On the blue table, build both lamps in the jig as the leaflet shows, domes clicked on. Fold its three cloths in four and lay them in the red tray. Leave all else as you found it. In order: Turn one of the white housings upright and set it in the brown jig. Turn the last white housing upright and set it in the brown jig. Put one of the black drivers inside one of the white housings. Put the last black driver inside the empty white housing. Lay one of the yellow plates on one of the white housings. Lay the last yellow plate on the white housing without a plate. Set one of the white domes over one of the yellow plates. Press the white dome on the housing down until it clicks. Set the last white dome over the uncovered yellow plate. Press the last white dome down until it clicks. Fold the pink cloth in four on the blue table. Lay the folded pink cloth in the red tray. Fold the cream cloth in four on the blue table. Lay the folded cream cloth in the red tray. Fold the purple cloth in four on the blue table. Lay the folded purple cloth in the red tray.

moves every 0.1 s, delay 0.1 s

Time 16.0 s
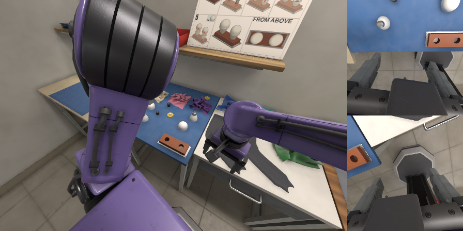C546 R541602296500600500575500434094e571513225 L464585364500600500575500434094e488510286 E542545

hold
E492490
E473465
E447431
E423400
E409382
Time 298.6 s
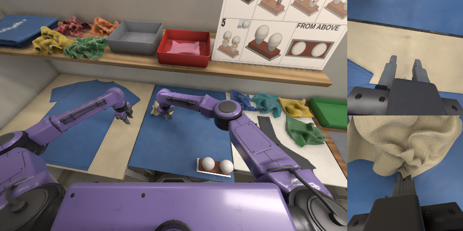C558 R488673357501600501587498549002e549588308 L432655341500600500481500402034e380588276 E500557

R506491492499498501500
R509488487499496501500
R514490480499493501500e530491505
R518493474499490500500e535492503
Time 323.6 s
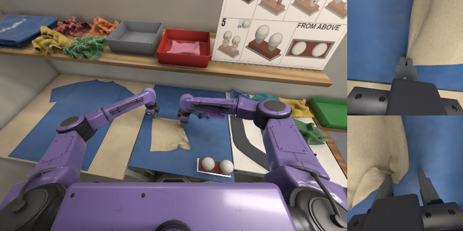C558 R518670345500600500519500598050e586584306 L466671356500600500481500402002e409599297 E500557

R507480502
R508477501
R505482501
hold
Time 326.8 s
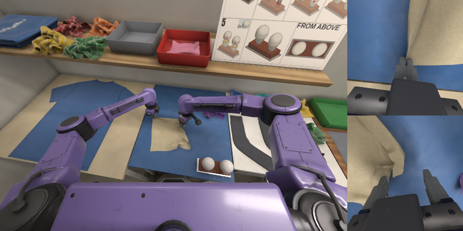C558 R520664342508599508564489576070e587578306 L466671356500600500481500402002e409599297 E500557

R498504502503514499500
R498508502502511499500
R500512502
R502514502
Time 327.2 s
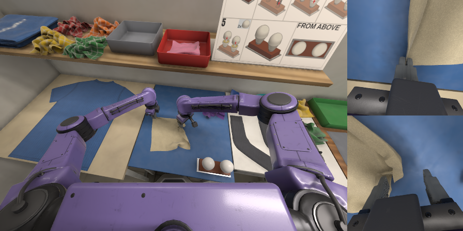C558 R519666342510599509575486565070e584578307 L467671356500600500481500402002e409599297 E500557

R505511504e500510499
R509506508501500500500
R513501511
R515500512
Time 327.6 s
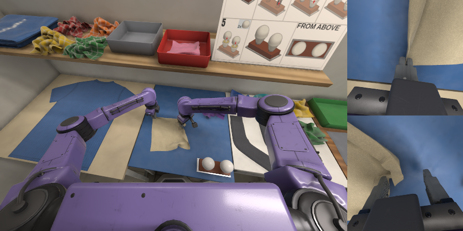C558 R521669344510599509575486565070e585580307 L467671356500600500481500402002e409599298 E500557

R516499513
R515497513
R516497513
R516497514
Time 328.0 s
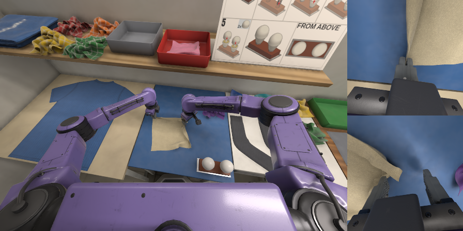C558 R527669349510599509575486565070e588579306 L467671356500600500481500402002e409599297 E500557

R517498515
R517497515e507502497
R514490512e508498497
R511485509e508496497
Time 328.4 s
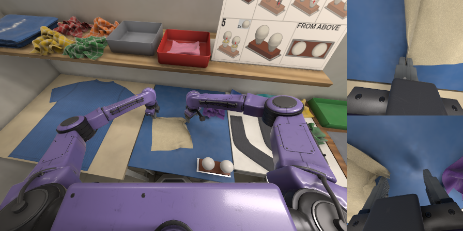C558 R533667354511599509575486565070e590579305 L467671356500600500481500402002e409599297 E500557

R506486505
hold
R501498501
hold
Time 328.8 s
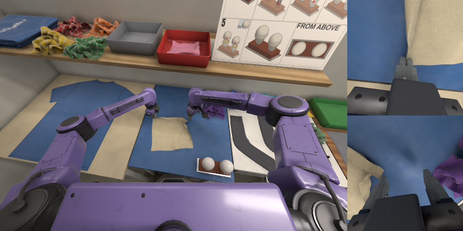C558 R535664356510599510575486565070e592578304 L467671356500600500481500402002e409599297 E500557

hold
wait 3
R499500499499498500497
R498500498499495500500
R496499497498492501497
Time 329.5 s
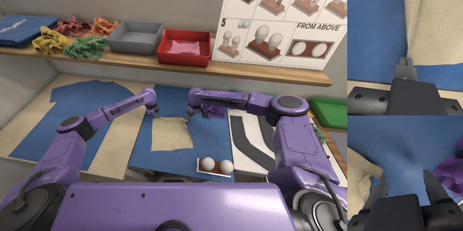C558 R535664356510599509574486566067e591578304 L467671356500600500481500402002e409600297 E500557

R495499497498489501500
R494498496497486501497
R493499495497484502500
R492498494497483502497
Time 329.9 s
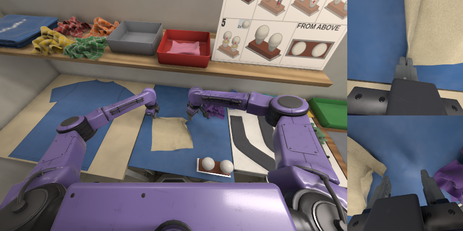C558 R533664355509599508566488574061e592578304 L466671356500600500481500402002e409600297 E500557

R492498495497483502500e501506499
R492498495497483502497
R492499495497483502500
R492499494497483502497
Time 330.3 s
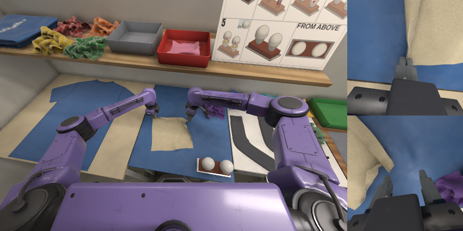C558 R530663353505600506549493587055e592579304 L467671356500600500481500402002e409600297 E500557

R492499494497483502500
R493498494497484502500
R494498496497486501500
R495499497497489501500
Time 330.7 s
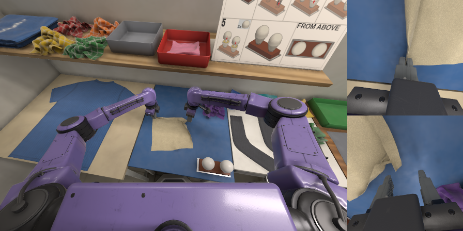C558 R527662351501600502528497596052e592580304 L467671356500600500481500402002e409599297 E500557

R496499498498492501500
R498500498499495501497
R499499499500498500497
hold
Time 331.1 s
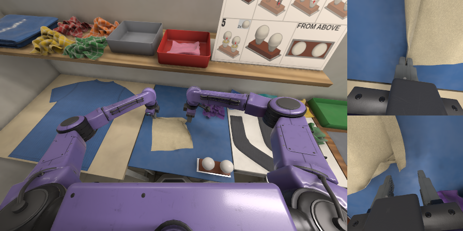C558 R526662350500600500519500598049e591580304 L467671356500600500481500402002e409599297 E500557

R500500500
hold
hold
hold
R500500500501503501531
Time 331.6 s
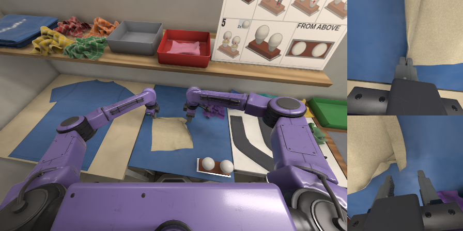C558 R526662350501600500519500598049e591580304 L467671356500600500481500402002e409600297 E500557

R499500499501506501500e503504498
R498500499502511502500
R497500499503514502500
R497501498504518503500
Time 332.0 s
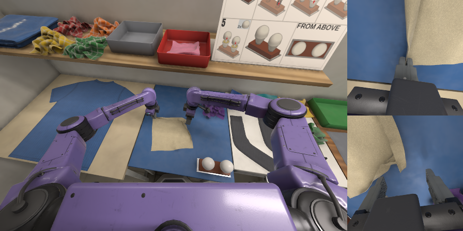C558 R526662350499600502527499596080e592581304 L466671356500600500481500402002e409600297 E500557

R497501498505520503500
R496501498505522503500
R496500499506522503500e506499497
R496500498505523504500
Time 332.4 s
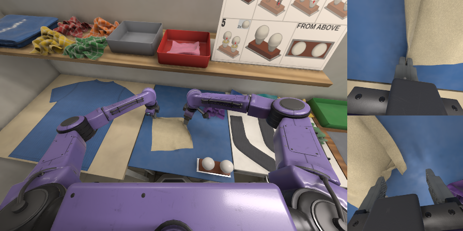C558 R524663349497600509553494585080e594579303 L466671356500600500481500402002e409600297 E500557

R496501498505522504500
R497501498505522504500
R496500498506522503500
R497500498505523503500e502500499
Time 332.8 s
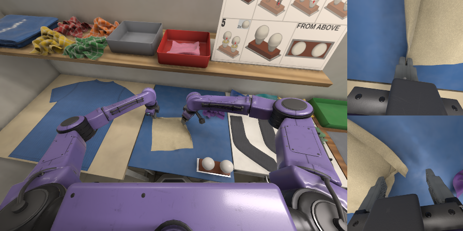C558 R523663349496599516572492569080e595579303 L466671356500600500481500402002e409600297 E500557

R496500498505523503500
R497501499505523504500
R497501498505522504500
R497501498505522504500
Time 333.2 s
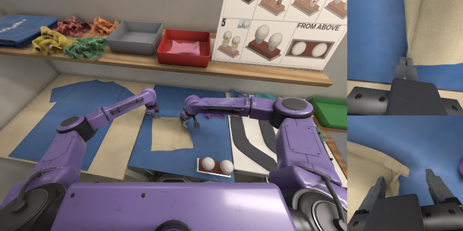C558 R522663348497597524590492543080e595579303 L466671356500600500481500402002e409599297 E500557

R497500498505522503500e498501501
R497500498506522503500
R498500498506523503500
R498500498505523504500
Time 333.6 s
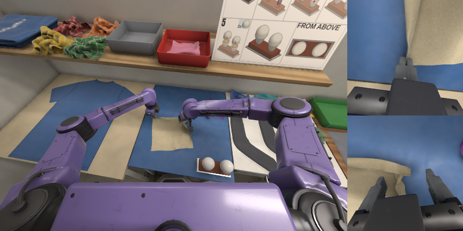C558 R521663347501595531598494517080e593579303 L467671356500600500481500402002e409599297 E500557

R498500498505522504500e495502502
R497500498505520503500
R498501498504518503500
R498500499503515502500
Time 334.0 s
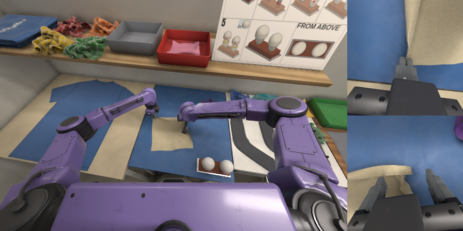C558 R520663347505594535600497494080e592579304 L466671356500600500481500402002e409599297 E500557

R499500499502511502500
hold
R500500499501502500500
hold
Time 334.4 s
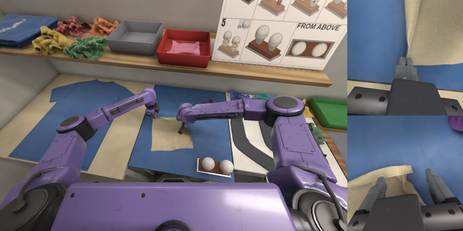C558 R520663346507593537598500481080e590579305 L467671356500600500481500402002e409599297 E500557

hold
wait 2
R501500500499497500497
R501500501499494499500
R501500501498490499497e504502498
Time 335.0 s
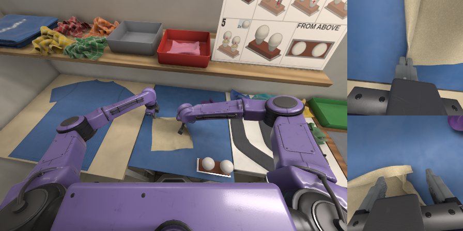C558 R520663346507593537598499482077e590579305 L467671356500600500481500402002e409599297 E500557

R501500501497487498500
R501500502496483497497
R502500502495480497500
R502499502495478497497e506500497
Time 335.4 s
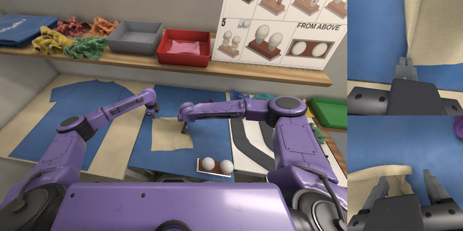C558 R520663347504594534600496500071e592579304 L466671356500600500481500402002e409599297 E500557

R502499502495478497500
R502499502495478497497
R502500502495478496500
R502500502495478496497
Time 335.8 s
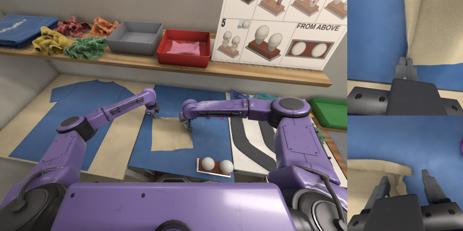C558 R521663347499596529597494523065e594579303 L466671356500600500481500402002e409600297 E500557

R502500502495479496500e502501499
R502499502495479497497
R502499501495478497500
R503499502495478497497
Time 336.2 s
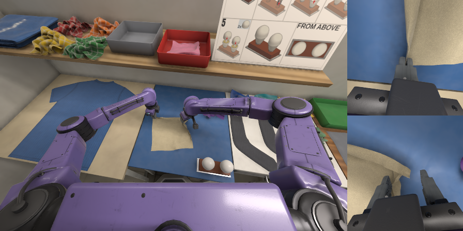C558 R522663348497597523587492548059e594579303 L467671356500600500481500402002e409599297 E500557

R502499502495478497500e499503500
R502499502495478496497
R503500501495478496500
R503500501495478496497
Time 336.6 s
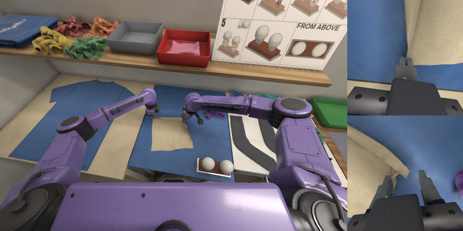C558 R523663349496599515568492573053e594579303 L467671356500600500481500402002e409600297 E500557

R503500501495479497500
R503499502495479497497e497504501
R503500501495478497500
R503500502495478496500
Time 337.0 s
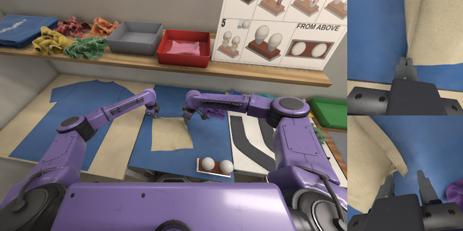C558 R524663349497600508546495588047e593580304 L467671356500600500481500402002e409600297 E500557

R503500502495479496500
R503505502496483497500
R503512502497487498500
R502519501498492499500
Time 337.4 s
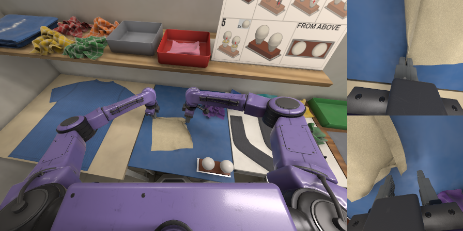C558 R525664350500600501524499597047e590581305 L467671356500600500481500402002e409599297 E500557

R501521502e494514500
R501515501
R500508500
R500501500
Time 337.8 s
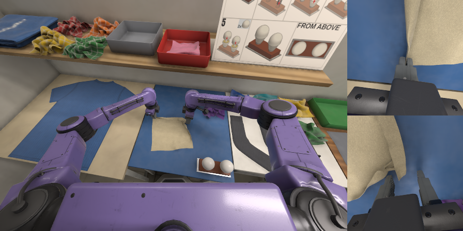C558 R525670350500600500519500598047e588584305 L466671356500600500481500402002e409599297 E500557

hold
hold
R500500500500500500497
hold
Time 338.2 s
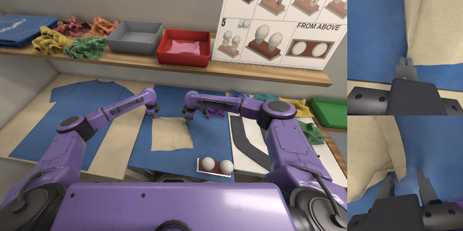C558 R525670351500600500519500598047e588584305 L467671356500600500481500402002e409599297 E500557

R500500500500500500497
hold
R500500500500500500497
hold
